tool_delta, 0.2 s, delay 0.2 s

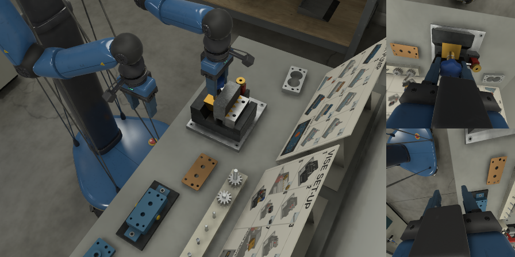R -188 802 639, 1 100 -1, 86 -1 -51, 52. L 26 804 716, 0 100 0, 57 1 82, 47. Base. Camera 973, -5 82 57, 100 6 0

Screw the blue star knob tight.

R500500500 L500500500500500499515 B500500500
